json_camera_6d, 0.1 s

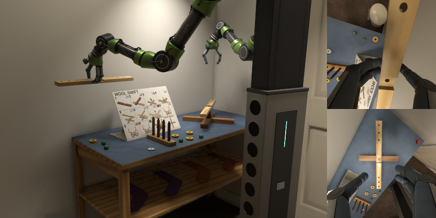R 336 -325 2098, 5 96 26, 98 0 -18, 60, tips 0 -39 145, 12 38 147, -12 38 147. L -375 -153 1656, -12 94 32, -77 -29 56, 34, tips 0 45 146, 12 -5 143, -12 -6 144. Base. Camera 1351, 0 -98 -21
{"right": {"position": [0.336, -0.325, 2.098], "rotation": [0.169, -0.263, 0.950, 0.985, -0.001, -0.175], "gripper": 0.060, "thumb": [0.000, -0.039, 0.145], "index": [0.012, 0.038, 0.147], "middle": [-0.012, 0.038, 0.147]}, "left": {"position": [-0.375, -0.153, 1.656], "rotation": [-0.622, 0.183, -0.761, -0.774, -0.289, 0.563], "gripper": 0.034, "thumb": [0.000, 0.045, 0.146], "index": [0.012, -0.005, 0.143], "middle": [-0.012, -0.006, 0.144]}, "base": [0.000, 0.000, 0.000]}

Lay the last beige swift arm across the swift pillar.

{"right": {"position": [0.336, -0.325, 2.098], "rotation": [0.168, -0.263, 0.950, 0.985, -0.001, -0.175], "gripper": 0.060, "thumb": [0.000, -0.039, 0.145], "index": [0.012, 0.039, 0.147], "middle": [-0.012, 0.038, 0.147]}, "left": {"position": [-0.375, -0.154, 1.655], "rotation": [-0.622, 0.185, -0.761, -0.774, -0.291, 0.562], "gripper": 0.019, "thumb": [0.000, 0.014, 0.140], "index": [0.012, 0.018, 0.129], "middle": [-0.012, 0.009, 0.135]}, "base": [0.013, -0.057, 0.049]}
